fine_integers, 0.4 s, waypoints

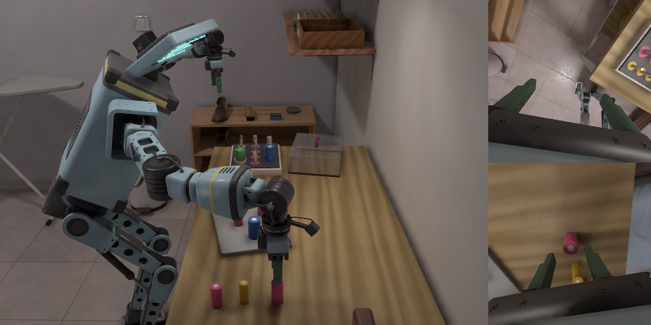R 359 -781 93, 0 1 -100, -22 -97 -1, 50. L 436 345 244, 1 0 -100, 0 -100 0, 110. Base. Camera 78 -1683 828, 20 88 -42, 97 -24 -3
35871,-78104,9306,-31147,3538,-1,4987,43650,34484,24443,31367,-8,146,11000,0,0,0

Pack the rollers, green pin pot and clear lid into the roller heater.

36041,-78438,5118,-31167,3548,-6,4987,43653,34482,24452,31368,-6,147,11000,1,-2,0
